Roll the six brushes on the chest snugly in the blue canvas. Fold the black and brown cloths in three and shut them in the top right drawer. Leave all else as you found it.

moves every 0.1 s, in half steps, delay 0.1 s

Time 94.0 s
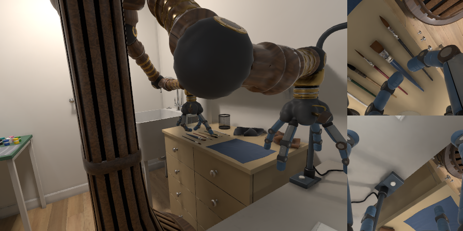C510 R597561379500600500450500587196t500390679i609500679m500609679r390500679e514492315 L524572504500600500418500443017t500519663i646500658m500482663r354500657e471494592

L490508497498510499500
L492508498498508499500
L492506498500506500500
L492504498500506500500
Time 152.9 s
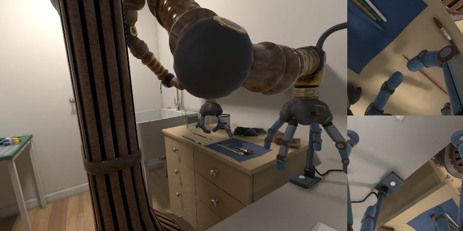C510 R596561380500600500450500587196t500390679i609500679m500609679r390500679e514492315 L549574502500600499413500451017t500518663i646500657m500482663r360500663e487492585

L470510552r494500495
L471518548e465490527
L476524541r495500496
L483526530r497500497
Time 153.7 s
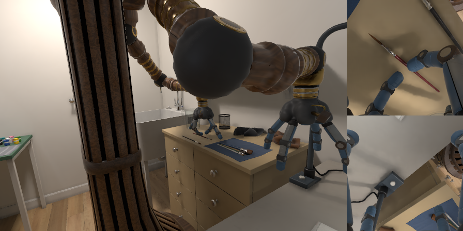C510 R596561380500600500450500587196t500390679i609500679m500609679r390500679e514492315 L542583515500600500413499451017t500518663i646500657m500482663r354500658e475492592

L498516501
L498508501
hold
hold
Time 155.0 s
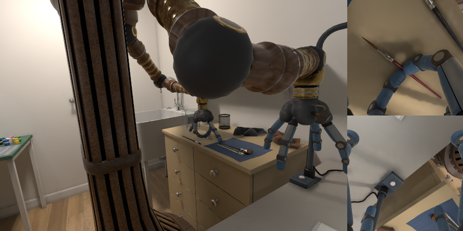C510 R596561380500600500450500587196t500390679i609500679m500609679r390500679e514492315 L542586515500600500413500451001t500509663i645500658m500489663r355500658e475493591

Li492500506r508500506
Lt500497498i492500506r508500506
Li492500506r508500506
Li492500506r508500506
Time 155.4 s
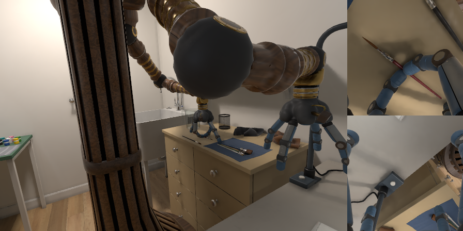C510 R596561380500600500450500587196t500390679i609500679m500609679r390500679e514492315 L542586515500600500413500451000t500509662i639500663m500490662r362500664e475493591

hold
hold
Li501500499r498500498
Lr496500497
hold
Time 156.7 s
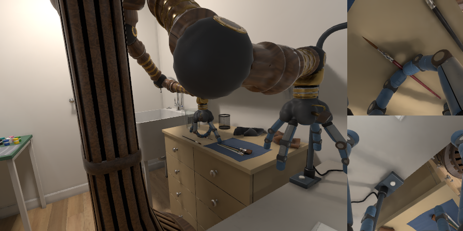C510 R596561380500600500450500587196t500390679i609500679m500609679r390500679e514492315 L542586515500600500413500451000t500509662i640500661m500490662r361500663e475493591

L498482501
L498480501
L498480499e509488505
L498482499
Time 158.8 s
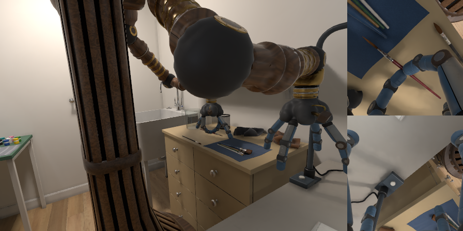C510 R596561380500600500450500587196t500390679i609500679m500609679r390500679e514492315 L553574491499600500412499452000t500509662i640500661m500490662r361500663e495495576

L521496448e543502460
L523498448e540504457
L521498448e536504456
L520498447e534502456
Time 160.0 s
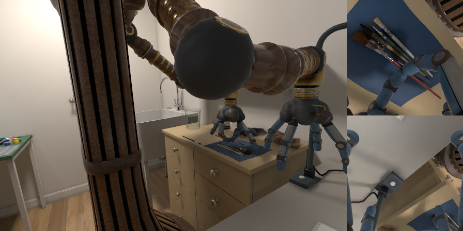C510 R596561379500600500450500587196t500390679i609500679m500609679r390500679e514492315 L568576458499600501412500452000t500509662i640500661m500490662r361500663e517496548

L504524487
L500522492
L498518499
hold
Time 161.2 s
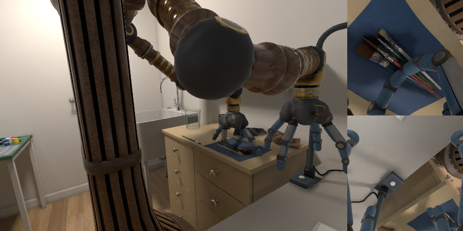C510 R596561380500600500450500587196t500390679i609500679m500609679r390500679e514492315 L569582456500600500412500452001t500510662i640500662m500489662r361500663e516498545

Lt500507500i501500499m500494500r497500498
Lt500507500i504500497r495500496
Lt500505501i505500497m500495501r495500496
Lr496500497
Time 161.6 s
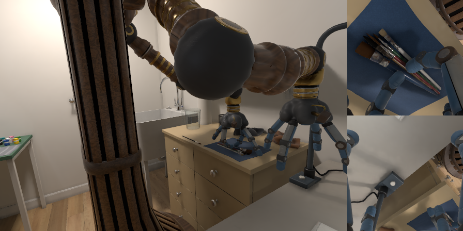C510 R596561380500600500450500587196t500390679i609500679m500609679r390500679e514492315 L569582456500600500412500452013t500517662i644500659m500484662r357500660e516498545

Li501500499
Lt500501500r499500499
Li503500497
hold
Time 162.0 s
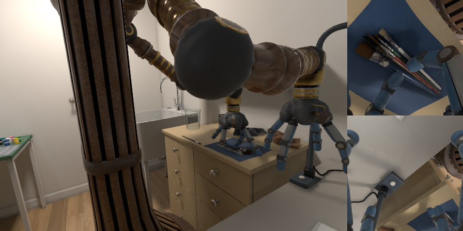C510 R596561380500600500450500587196t500390679i609500679m500609679r390500679e514492315 L569582456500600500412500452016t500518663i643500661m500483663r355500658e516498545

hold
L498490501m500499500
L496480501e508488502
L495476503
L494476507
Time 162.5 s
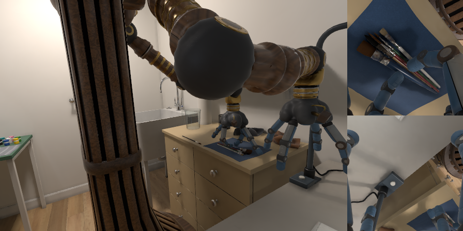C510 R596561380500600500450500587196t500390679i609500679m500609679r390500679e514492315 L569579456500600500412500452016t500518663i644500660m500482663r354500658e517497546

L488478513
L477480520
L465484534
L454486543e474502545
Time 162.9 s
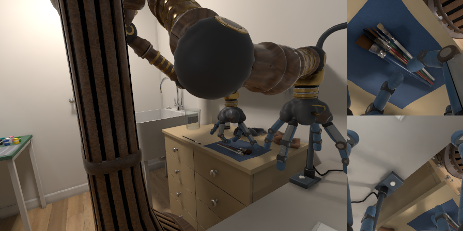C510 R596561379500600500450500587196t500390679i609500679m500609679r390500679e514492315 L565574461500600500412500452017t500518663i644500660m500482663r354500658e514497552

L452492544e472502546
L457496542e469504541
L457500542e468504539
L457500542e468502539
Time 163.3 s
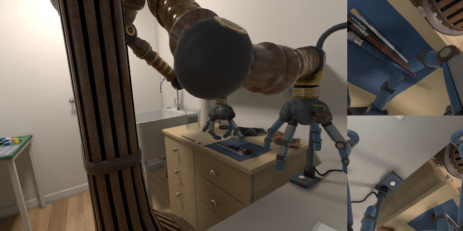C510 R596561380500600500450500587196t500390679i609500679m500609679r390500679e514492315 L556573469501600500412501452017t500518663i644500660m500482663r354500658e506498562

L456500543e465500540
L456498543e465498540
L456498543499502502500e465498540
L457500542e466496538
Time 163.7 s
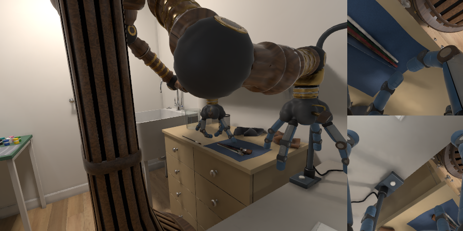C510 R596561380500600500450500587196t500390679i609500679m500609679r390500679e514492315 L546574479501600499412500453017t500518663i644500660m500482663r354500658e497498572

L457500542
L457498542
L457498542
L457500540
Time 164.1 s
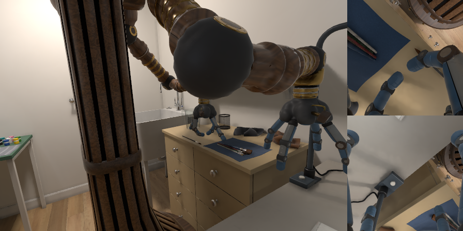C510 R596561380500600500450500587196t500390679i609500679m500609679r390500679e514492315 L538573487500600499412500453017t500518663i644500660m500482663r354500658e488497581

L457504540e467486534
L457506542e467482536
L457514542
L460524538
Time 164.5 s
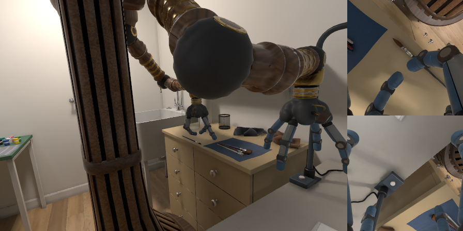C510 R596561380500600500450500587196t500390679i609500679m500609679r390500679e514492315 L529575496500600499412500453017t500518663i644500660m500482663r354500658e479494589

L469528528
L480528519
L489530509
L494530505
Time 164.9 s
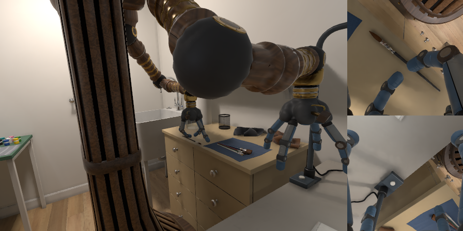C510 R596561380500600500450500587196t500390679i609500679m500609679r390500679e514492315 L523581502500600499412500453017t500518663i644500660m500482663r354500658e473494591

L497524503
L498516501
L498508501
hold
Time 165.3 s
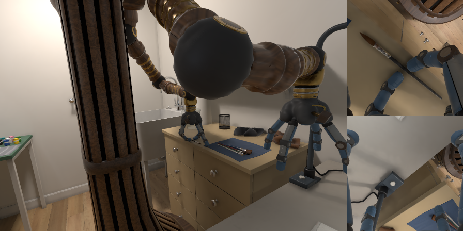C510 R596561380500600500450500587196t500390679i609500679m500609679r390500679e514492315 L523586502500600500412499453016t500518663i644500660m500482662r354500658e472495591

hold
Lt500498500i502500498m500502500
Lt500495500m500504500
hold
Lt500496501m500504501
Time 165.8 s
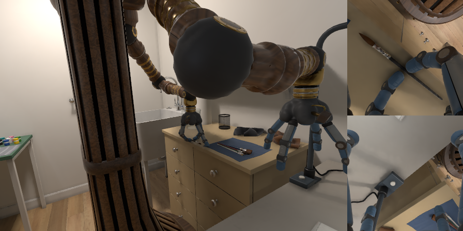C510 R596561380500600500450500587196t500390679i609500679m500609679r390500679e514492315 L523586502500600500412500453009t500514662i643500660m500485662r354500658e472495591

Lt500496501m500504501
Lt500496501m500504501
L498502499t500495500m500505500
Lt500500499m500501500
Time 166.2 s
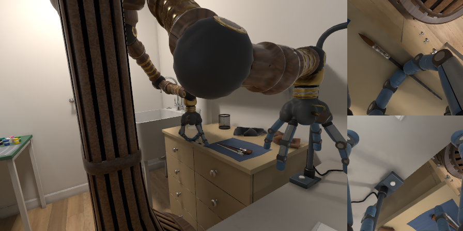C510 R596561380500600500450500587196t500390679i609500679m500609679r390500679e514492315 L523586502500600500412500453000t500509663i643500661m500489663r354500658e472495591

Lt500499498i502500498m500503497r502500502
Lt500498497i497500502m500505496r508500506
Li494500504m500504497
Lt500497498i494500504m500504497r508500506
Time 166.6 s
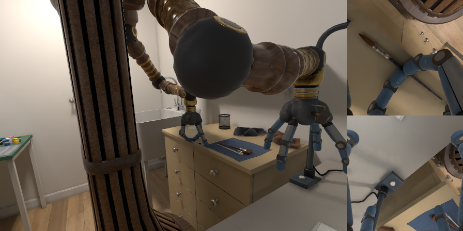C510 R596561380500600500450500587196t500390679i609500679m500609679r390500679e514492315 L523586501500600499412500453000t500509662i638500664m500490662r361500663e472495591

Li495500504r508500506
Li496500503
hold
Li499500501r501500501
Li502500499r498500499
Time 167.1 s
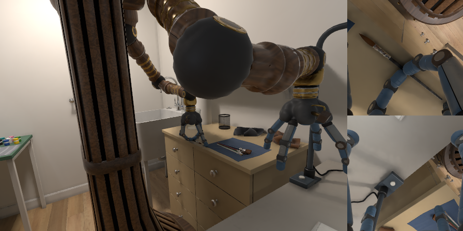C510 R596561380500600500450500587196t500390679i609500679m500609679r390500679e514492315 L523585502500600499412500453000t500509662i636500666m500490662r362500664e472495591

Lr498500498
hold
Li502500499m500503498r499500499
Lr501500500
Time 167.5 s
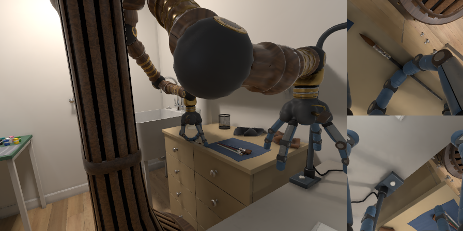C510 R596561380500600500450500587196t500390679i609500679m500609679r390500679e514492315 L523586502500600499412500453000t500509662i638500665m500490662r359500662e472495591

Lr501500501
hold
hold
hold
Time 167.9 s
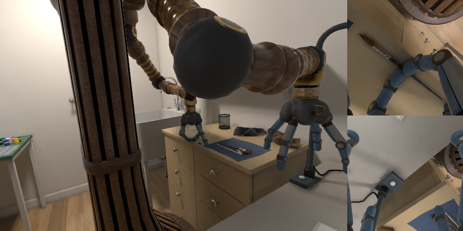C510 R596561379500600500450500587196t500390679i609500679m500609679r390500679e514492315 L523586502500600499412500453000t500509662i639500663m500490662r360500662e472495591

L498494501
L498486501
L498482501e510490503
L498482501
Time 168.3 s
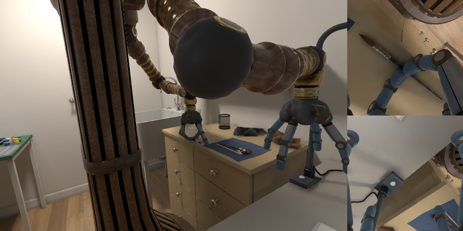C510 R596561380500600500450500587196t500390679i609500679m500609679r390500679e514492315 L523583502500600500412500453000t500509662i639500663m500490662r360500663e473494591

L498480499
L498482499
L498490499
hold
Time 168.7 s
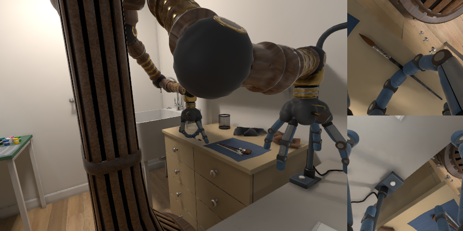C510 R596561380500600500450500587196t500390679i609500679m500609679r390500679e514492315 L523580502500600500412500453000t500509662i639500663m500490662r360500663e473493592

hold
L498498501
hold
L501494496
L507490490
L513486485
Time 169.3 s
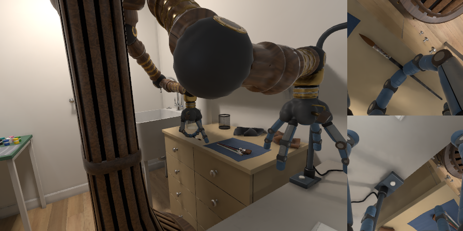C510 R596561380500600500450500587196t500390679i609500679m500609679r390500679e514492315 L524579501500600499412500453000t500509662i639500663m500490662r360500663e474493591

L515484484
L519482478
L522482473
L528488469
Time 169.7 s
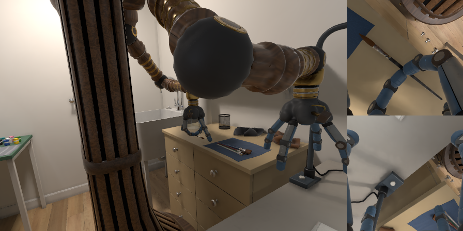C510 R596561380500600500450500587196t500390679i609500679m500609679r390500679e514492315 L529575496500600500412499453000t500509662i639500663m500490662r360500663e480495587

L531492465e542508469
L532494461
L535496460501502498500
L535496460
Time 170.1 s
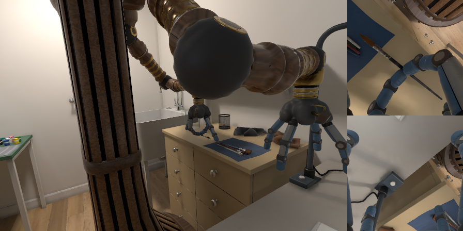C510 R596561380500600500450500587196t500390679i609500679m500609679r390500679e514492315 L535574489499600500412499453000t500509662i639500663m500490662r360500663e489497580

L536496461
L536496461e541502460
L537496459e543500460
L537498459499502498500e541500460
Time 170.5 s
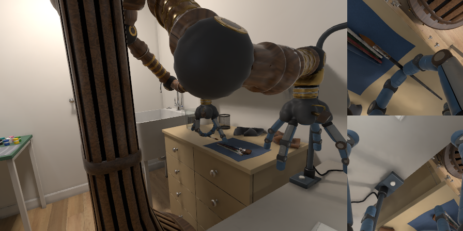C510 R596561380500600500450500587196t500390679i609500679m500609679r390500679e514492315 L545574479499600500411499454000t500509662i639500663m500490662r360500663e498498571

L536498461
L536498461
L536498461
L538500461
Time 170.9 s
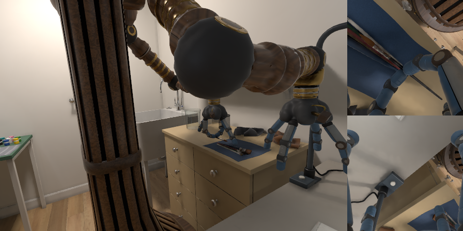C510 R596561380500600500450500587196t500390679i609500679m500609679r390500679e514492315 L554574470499600500411499454000t500509662i639500663m500490662r360500663e506499562

L540502462e540492457
L540506462
L537508465
L528510469
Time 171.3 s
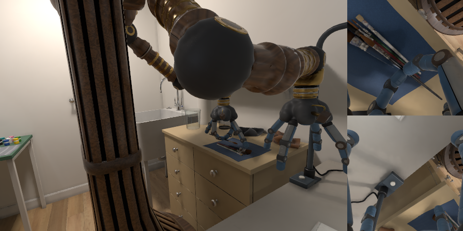C510 R596561380500600500450500587196t500390679i609500679m500609679r390500679e514492315 L562575462499600500411499454000t500509662i639500663m500490662r360500663e513498552

L518512474
L510518480
L504524487
L500522494e503502488
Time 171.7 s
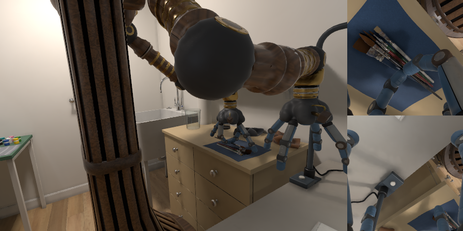C510 R596561380500600500450500587196t500390679i609500679m500609679r390500679e514492315 L566579456499600500411500454000t500509662i639500663m500490662r360500663e515499547

L498518499
hold
hold
L498498501
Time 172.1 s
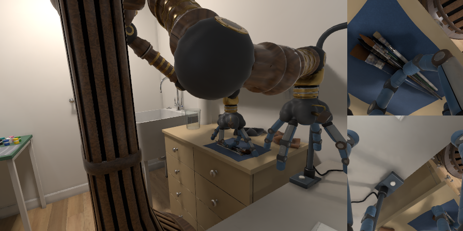C510 R596561380500600500450500587196t500390679i609500679m500609679r390500679e514492315 L566582456500600500411500454000t500509662i639500663m500490662r360500663e515499546

hold
Lt500498499i501500499m500502499
Lt500499500m500501500
Lt500501500i501500500m500499500
Lt500502500m500499500
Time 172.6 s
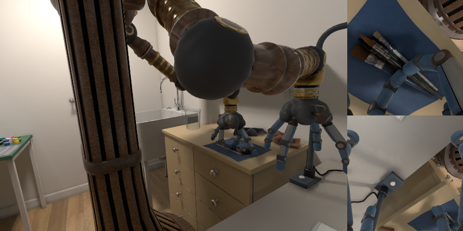C510 R596561380500600500450500587196t500390679i609500679m500609679r390500679e514492315 L566582456500600500411500454000t500509662i640500663m500490662r360500663e515499546

Lt500503500i499500501m500498500
Lt500507500i501500499m500493500r497500498
Lt500507500i505500496r496500497
Li505500496r496500496
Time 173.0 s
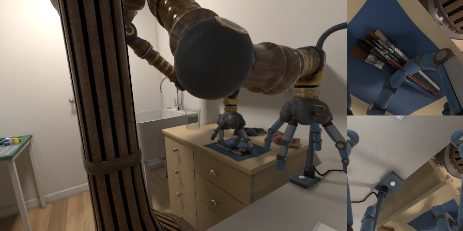C510 R596561380500600500450500587196t500390679i609500679m500609679r390500679e514492315 L566582456500600500411500454009t500514662i639500664m500486662r358500661e515499546

Lt500502501i505500496m500498501r497500497
Li503500497
hold
Li502500498r499500499
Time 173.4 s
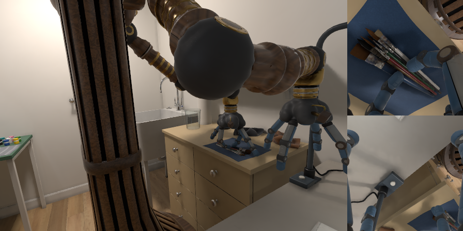C510 R596561380500600500450500587196t500390679i609500679m500609679r390500679e514492315 L566582456500600500411500454016t500518663i644500659m500482663r355500658e515499546

hold
hold
L498490501
L498478501
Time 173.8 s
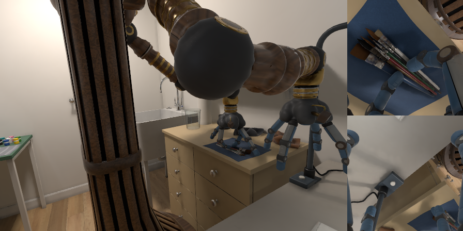C510 R596561380500600500450500587196t500390679i609500679m500609679r390500679e514492315 L566581456500600500411500454016t500518663i646500658m500482663r354500657e515499547

L498468499
L498464501
L495462503
L490462507e508484509
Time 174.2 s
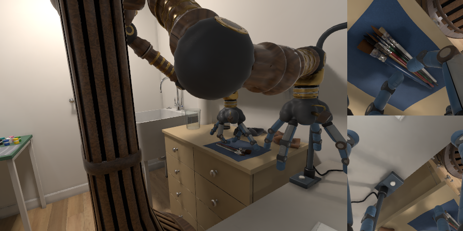C510 R596561380500600500450500587196t500390679i609500679m500609679r390500679e514492315 L566574456500600500411500454016t500518663i646500658m500482663r354500657e516497548

L483464510
L480466513
L480472511
L485480510
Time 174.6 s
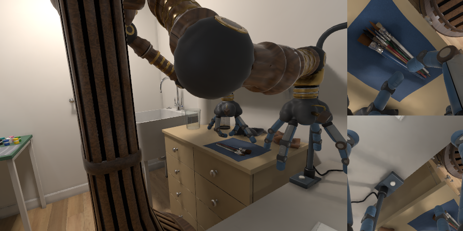C510 R596561380500600500450500587196t500390679i609500679m500609679r390500679e514492315 L563567459501600499411500454016t500518663i646500658m500482663r354500657e515495552

L490490505
hold
hold
Lt500501500m500499500
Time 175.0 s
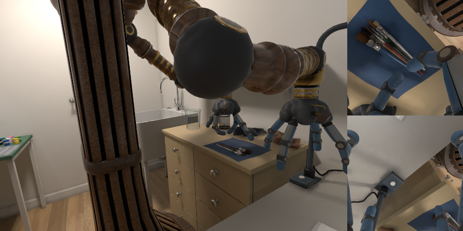C510 R596561379500600500450500587196t500390679i609500679m500609679r390500679e514492315 L562566459500600500411500454016t500518663i646500658m500482663r354500657e515495553

Lt500512508i495500504m500489508r505500504
Lt500537518i484500512m500463518r516500512
Lt500565519i472500518m500429519r528500518
Lt500568509i470500517m500424508r530500517
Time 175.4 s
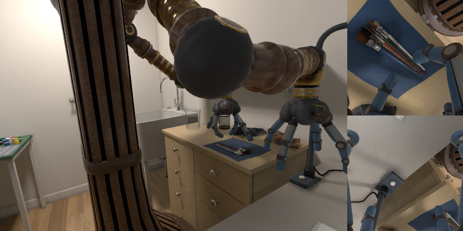C510 R596561380500600500450500587196t500390679i609500679m500609679r390500679e514492315 L562566459500600500411500454088t500555681i631500669m500447681r369500668e515495553

Lt500551498
Lt500529494m500472494
Li496500501
hold
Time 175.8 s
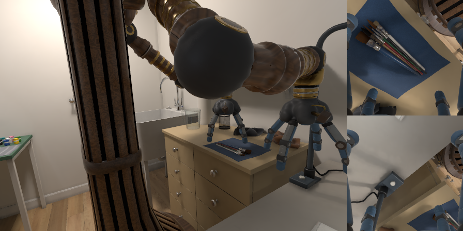C510 R596561380500600500450500587196t500390679i609500679m500609679r390500679e514492315 L562566459500600500411500454195t500608679i611500679m500393679r389500678e515495553

Lt500502500r501500500
Lm500499500 B498500500
B490500500
B477500500
